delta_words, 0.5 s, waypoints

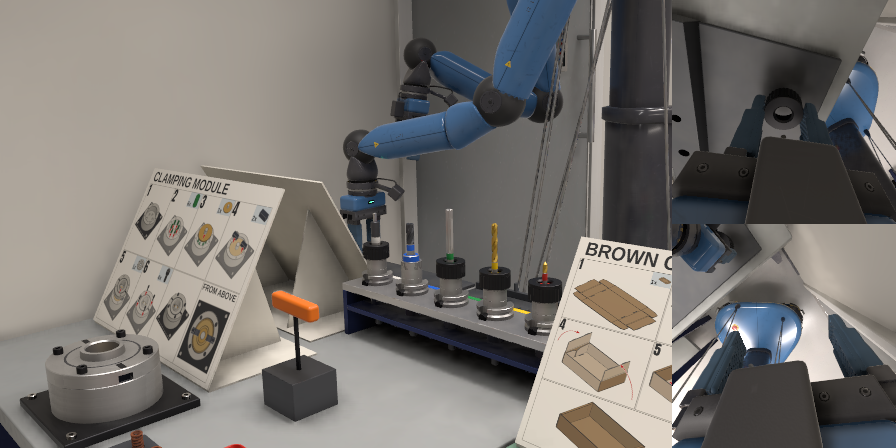R 152 193 1679, -18 98 -4, -24 -1 97, 94. L 44 385 1542, 0 100 0, 74 0 67, 41. Base. Camera 427, -1 21 98, 100 5 0

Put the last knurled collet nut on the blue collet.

R right 0 L right 7 up 51 near 85 ccw 43 close 10 B500500500
